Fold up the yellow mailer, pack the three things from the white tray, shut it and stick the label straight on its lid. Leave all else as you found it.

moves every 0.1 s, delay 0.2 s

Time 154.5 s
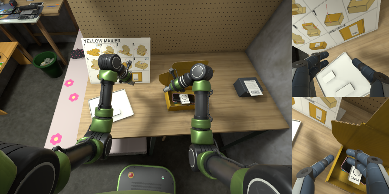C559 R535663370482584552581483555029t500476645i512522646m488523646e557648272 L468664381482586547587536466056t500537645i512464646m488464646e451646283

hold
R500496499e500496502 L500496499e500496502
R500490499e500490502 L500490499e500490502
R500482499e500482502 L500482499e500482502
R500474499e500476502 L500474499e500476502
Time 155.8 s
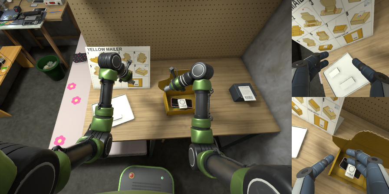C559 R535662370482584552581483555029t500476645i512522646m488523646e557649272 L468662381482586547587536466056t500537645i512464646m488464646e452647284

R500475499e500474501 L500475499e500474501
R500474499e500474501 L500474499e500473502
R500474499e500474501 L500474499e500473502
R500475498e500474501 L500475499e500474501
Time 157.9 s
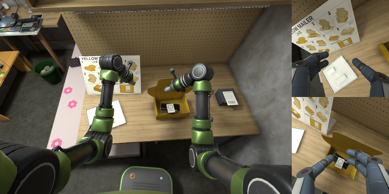C559 R536663370483584552581483555029t500476645i512522646m488523646e559648271 L469664381482586547587536466056t500537645i512464646m488464646e453646283

B500449495
B501457495
L496500499 B501467496
B500479498
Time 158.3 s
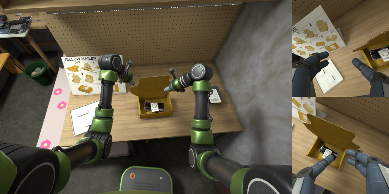C559 R534663370482584552581483555029t500476645i512522646m488523646e558648271 L467663381482586547586537466056t500537645i512464646m488464646e452646283

hold
hold
hold
hold
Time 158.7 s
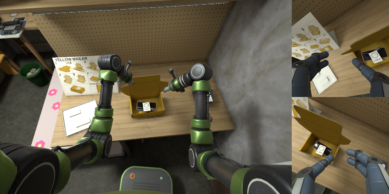C559 R533664370482584552581483556029t500476645i512522646m488523646e555648271 L466664381482586547586537466056t500537645i512464646m488464646e449646283

hold
hold
hold
hold
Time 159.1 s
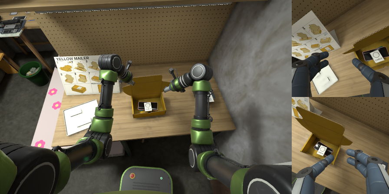C559 R535663370483584552581482555029t500476645i512522646m488523646e559648271 L468664381482586547587536466056t500537645i512464646m488464646e453646283

hold
hold
R498502511500500497500 L498503505t500492500i500508500m500508500
R499504525499501493500 L498508511500501500500t500488500i500512500m500512500
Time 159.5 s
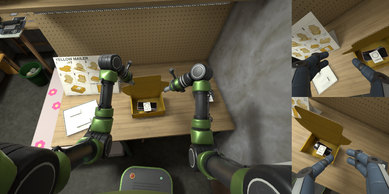C559 R535663370482584552581483555029t500476645i512522646m488523646e557648271 L468664381482586547587537466056t500537645i512464646m488464646e451646283

R498507537499500490500 L498512516499502500500i500512500m500512500
R497509543498500488500 L497516518498503500500t500497500i500502500m500503500
R496511544498498487500 L499519517497504501500t500489497i500509498m500509498
R495513543498497487500 L501521513497506501500t500498500i500502500m500502500
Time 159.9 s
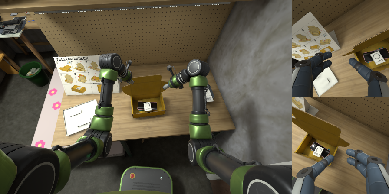C559 R534666379489585551580477555029t500476645i512522646m488523646e555644282 L467667385483587547586536464035t500527645i512475646m488475647e451645287

R494517539498494487500 L504522508496508501500t500490498i500509498m500509498
R492522534496491488500 L506522504495510501500t500502502i500499501m500499501
R491529522493488491500 L506523502493510500500
R490534511490486494500 L506524501491509499500
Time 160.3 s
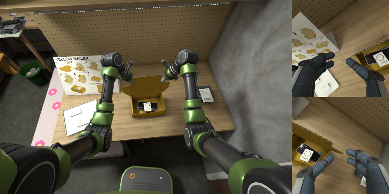C559 R533670392499587549574468559029t500476645i512522646m488523646e553638292 L467673389485588544583536458026t500522644i512479646m488479646e452644289

R493535504488488498500 L504525501490507498500
R495532501487491500500 L503525500490505497500t500501500
R498527499487495501500 L502523500490504496500
R499522498489497501500 L501521499490503495500
